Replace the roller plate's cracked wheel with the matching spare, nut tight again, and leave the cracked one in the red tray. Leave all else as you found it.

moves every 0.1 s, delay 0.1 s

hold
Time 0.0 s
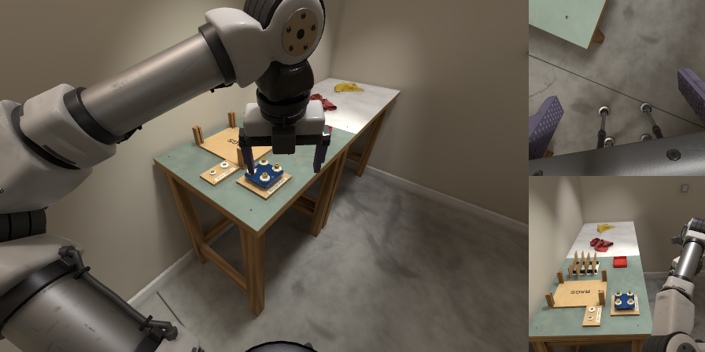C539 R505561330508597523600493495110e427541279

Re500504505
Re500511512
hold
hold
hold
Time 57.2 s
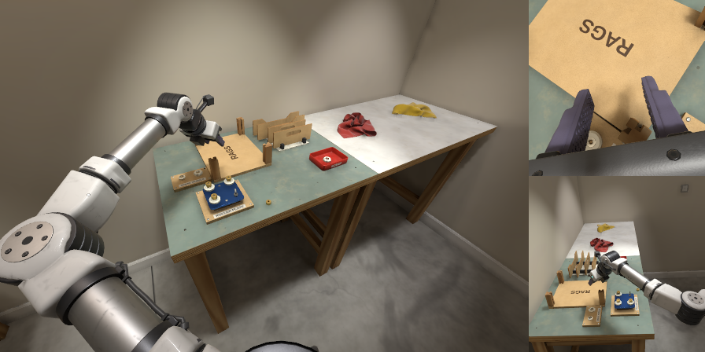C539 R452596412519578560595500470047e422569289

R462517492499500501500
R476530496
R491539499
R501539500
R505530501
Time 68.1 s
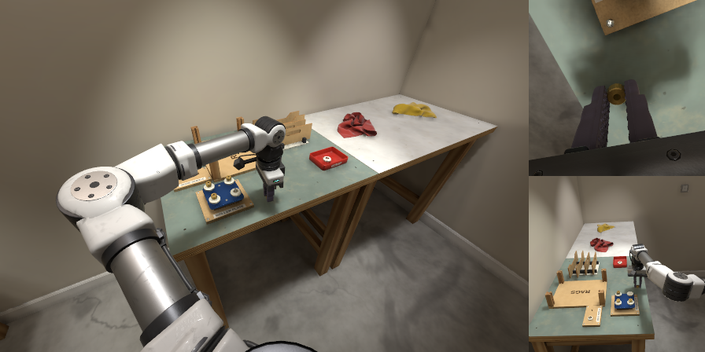C539 R498619371500600500465500594017e436559306

R476465500500494501500
R462478500499493500500
R454492500499493500500e483501479
R456500501500493500500e483506481
R464502501500495500500
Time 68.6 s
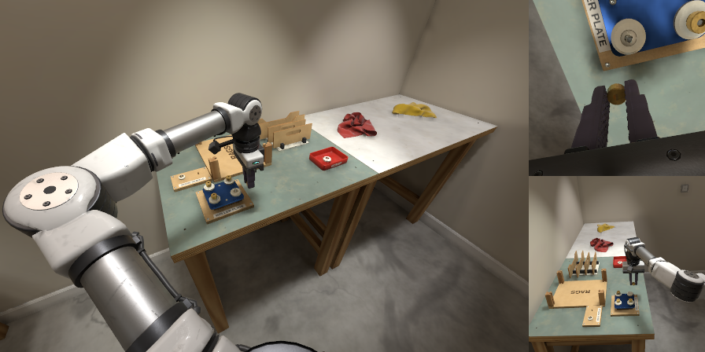C539 R481607370500600500454500589017e432553297

R476505500500497501500
R487507500
R496505500
R499502500
hold
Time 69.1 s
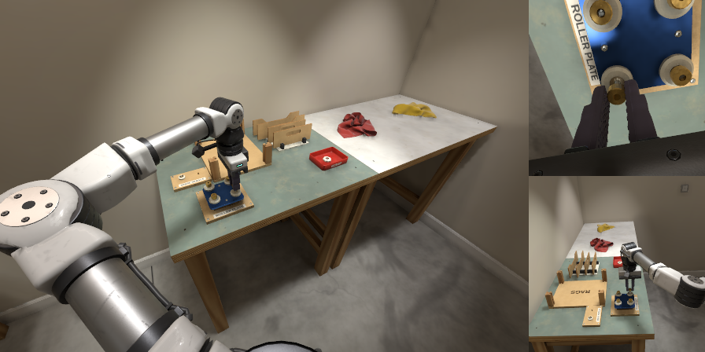C539 R473610370499600500450500587017e428555293

hold
R501501500500495500500
R501501500500490500500
R501501501500488500500
R500502501500488499500
R500504500500492499500
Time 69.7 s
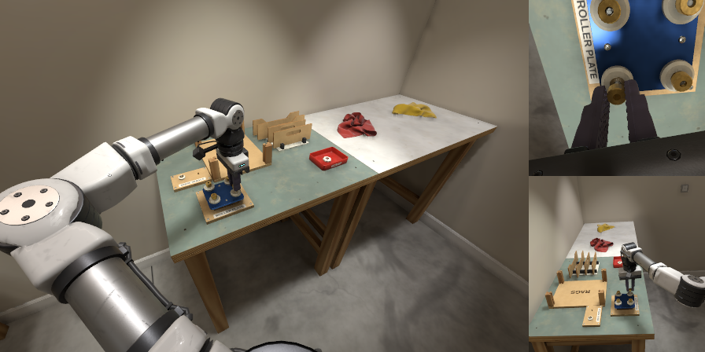C539 R473610370499600500443500582017e428555293

R500506500
R500506500
R500506500
hold
R501503500
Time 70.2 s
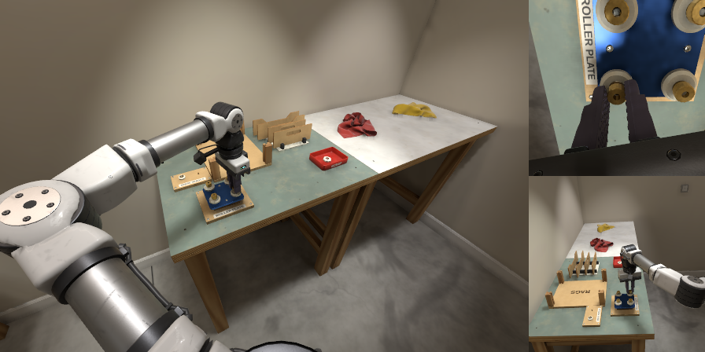C539 R473613371500600500435500576017e428555293

hold
hold
R501503500500525500500
R501503500500550501500
R501503500500560501500
R501503500500561500500
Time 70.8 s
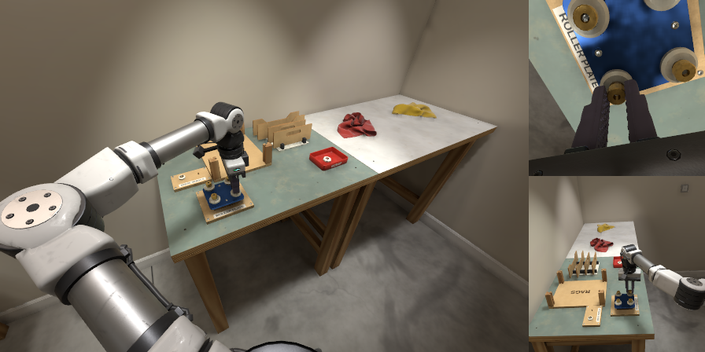C539 R473613371499600500475500597017e428557293

R501503500500562500500
R501503500500562500500e497516502
R501503500500562500500
R501503500500562500500
R501503500500562500500
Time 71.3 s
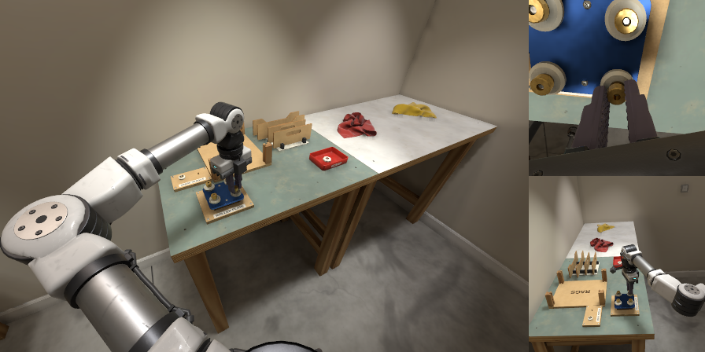C539 R473613371500600500568500573017e426563294

R501503500500562501500
R501503500500562501500
R501503500500562500500
R501503500500562500500
R501503500500562501500
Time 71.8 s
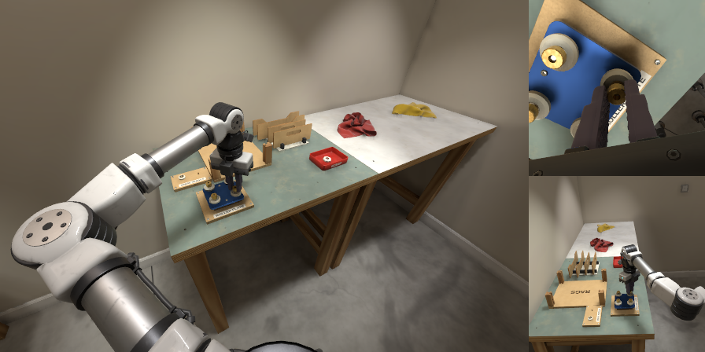C539 R473613371500600500592500460017e426568295

R501503500500562501500
R501503500500561501500e500500500
R501503500500561501500e500496499
R501503500500562501500
R501503500500562501500
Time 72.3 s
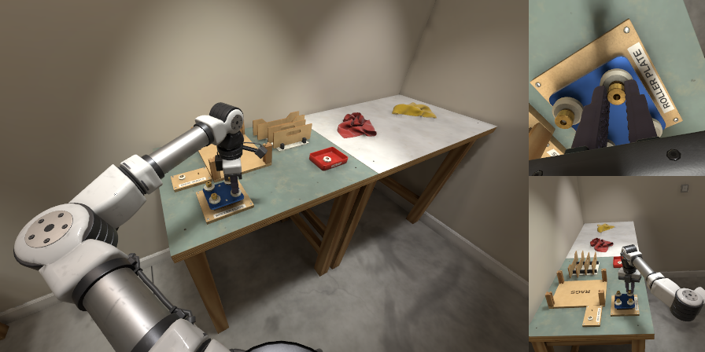C539 R473613371500600500505500400017e426569295

R501503500500562501500
R501503500500562501500
R501503500500562501500e501494500
R501503500499562500500
R501503500499562500500
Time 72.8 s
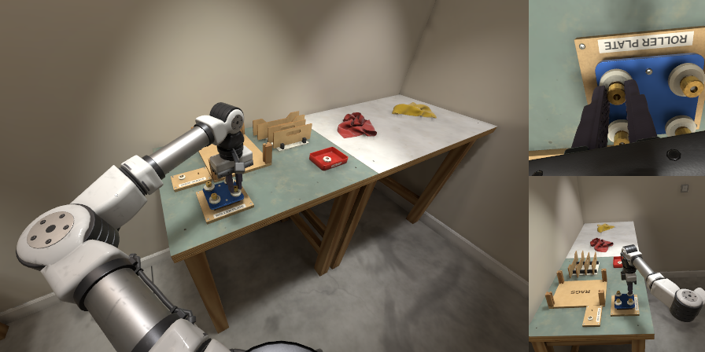C539 R473613371500600500412500452017e426569295

R501503500500562501500
R501503500500557501500
R501503500500537500500
hold
hold
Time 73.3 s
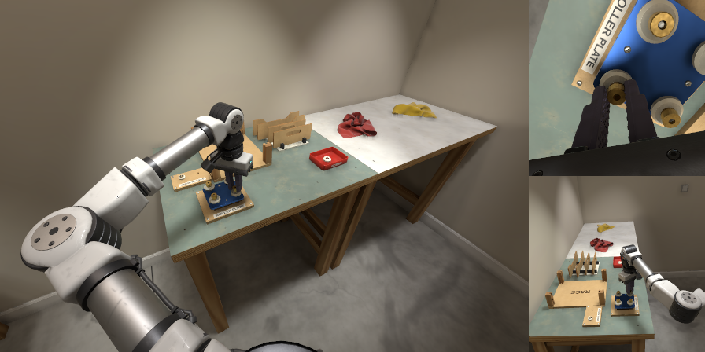C539 R473613371500600500407500536017e426571296

hold
R501503500500501500510
R501503500500501500507
hold
hold
R500499500500486500500
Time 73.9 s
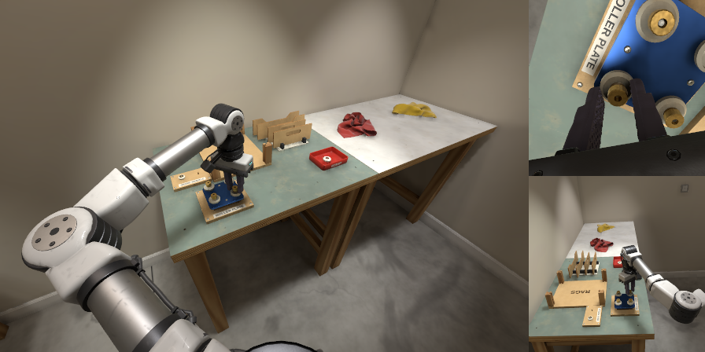C539 R473614370500600500407500538027e426571296

R500499500500463500500
R500500501500446500500
R500500500500440499500
R500500500500439499500
R500500500500439499500
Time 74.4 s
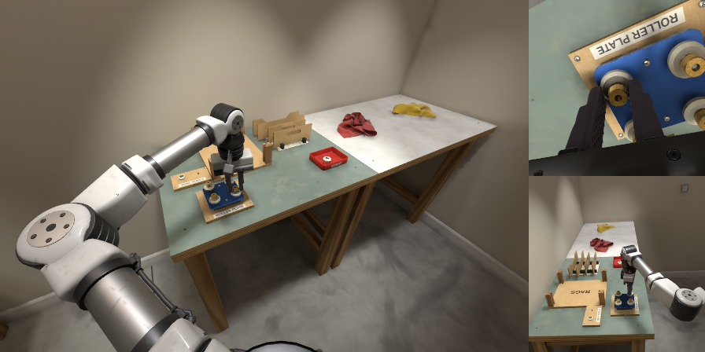C539 R473613371500600500408500460024e426569295

R500500500500439499500
R500500500500438499500
R500500500500438500500
R500500500500439500500
R500500500500439499500
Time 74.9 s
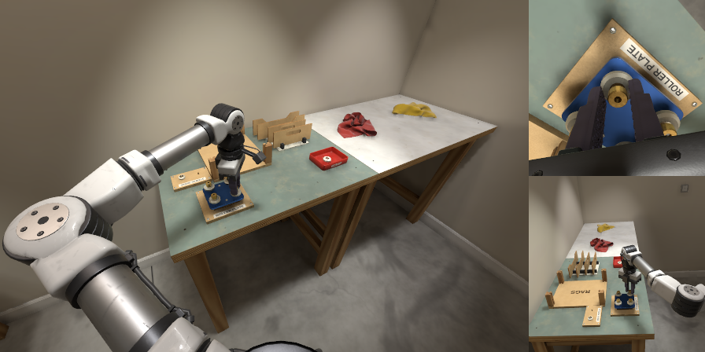C539 R473613371500600500497500400024e426564294

R500500500500439499500
R499499500500439500500
R500500500500439500500
R500500500500439499500
R500500500501439499500
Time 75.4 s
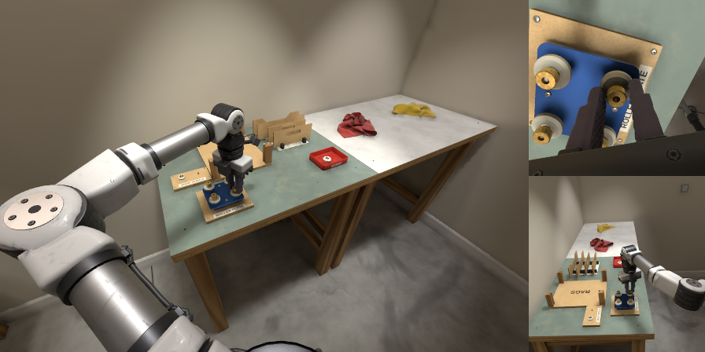C539 R473613371500600500588500453024e427558293

R500500500500439500500
R500500500500439500500
R500500500500439499500e501495499
R500500500501439499500e499499498
R500500500500439500500e501498500
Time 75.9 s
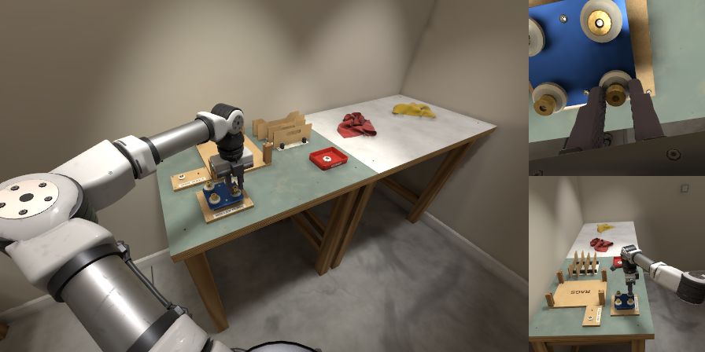C539 R473613371500600500587500550024e429552292

R500499500500439500500e500502501
R500500500500452500477
R500501500500476500500
hold
hold
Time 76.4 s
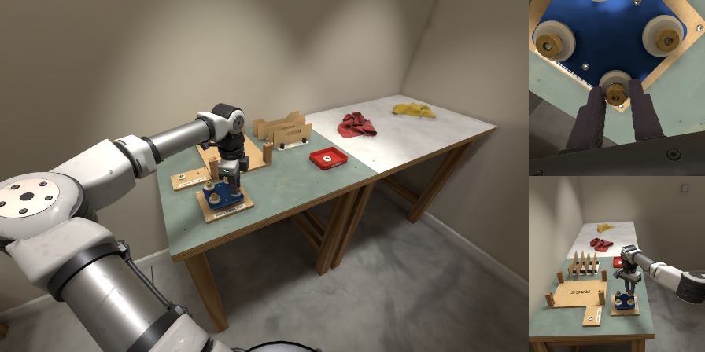C539 R473613371499600500516500599024e429552292

hold
hold
R500500500500513500500
R500500500500537500500
R500500500500555500500
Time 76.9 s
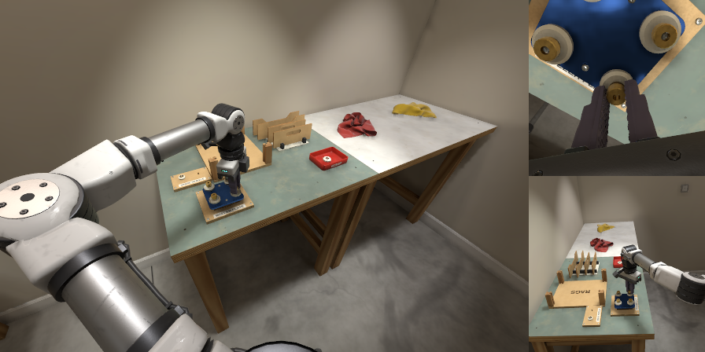C539 R473613370499600500530500595017e429552292

R500500501500560500500
R500500501500561500500
R500500501500561500500
R500500501500561501500
R500500501500561501500
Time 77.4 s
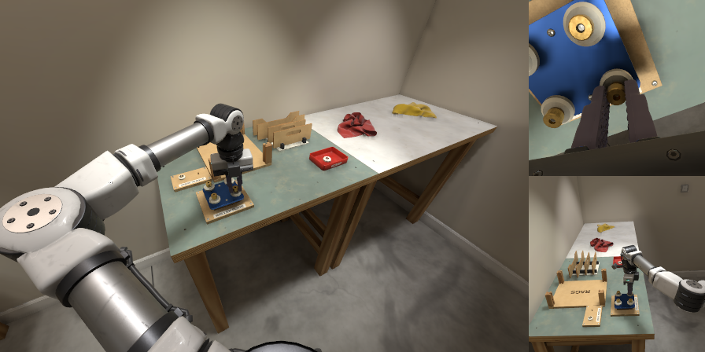C539 R473613370500600500599500516017e427559293

R501500501500561501500
R501500501500561500500e499514504
R501500501500562500500
R501500501501562500500
R502500501500561500500
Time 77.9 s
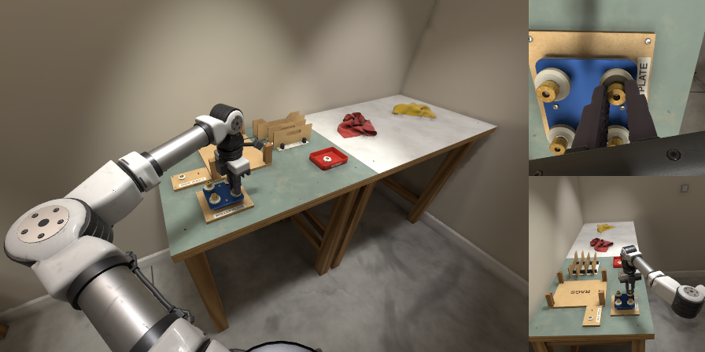C539 R472614370500600500566500425017e426565294

R502500501500561501500
R502500501501561500500
R502500500500561500500
R502500500500562500500
R502500500500562500500
